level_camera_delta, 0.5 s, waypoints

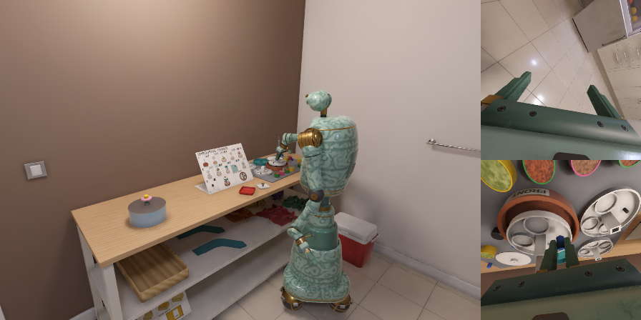R 309 648 2069, -32 90 29, -66 0 -75, 15. L 436 1033 1263, 49 60 -63, -29 -57 -77, 110. Base. Camera 1621, 0 30 95, 100 0 0

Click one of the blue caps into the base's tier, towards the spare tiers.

R479507520519545514485 L500500500 B500500500
